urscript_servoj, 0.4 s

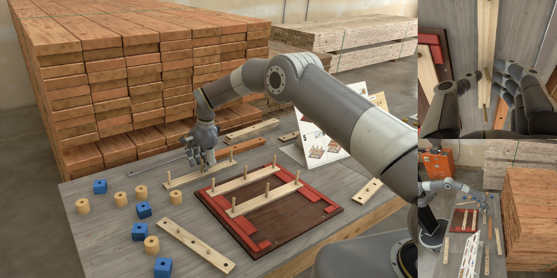R joints -16 68 3 53 -19 60 -17, 793 235 58, 13 5 -99, 93 34 14, 21, tips 0 -23 176, 30 21 178, 0 21 178, -30 21 178. Torso joints 855. Base. Camera -167 426 701, 85 -19 -48, -22 -98 0
servoj([-0.2830, 1.1872, 0.0562, 0.9196, -0.3400, 1.0507, -0.2972])
rq_move(220)
set_thumb([0.000, -0.023, 0.176])
set_index([0.030, 0.021, 0.178])
set_middle([0.000, 0.021, 0.178])
set_ring([-0.030, 0.021, 0.178])
set_torso([0.855])
set_base([0.000, 0.000, 0.0000])

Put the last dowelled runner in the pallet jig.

rq_move(245)
set_thumb([0.000, -0.016, 0.176])
set_index([0.030, 0.013, 0.178])
set_middle([0.000, 0.012, 0.178])
set_ring([-0.030, 0.014, 0.178])
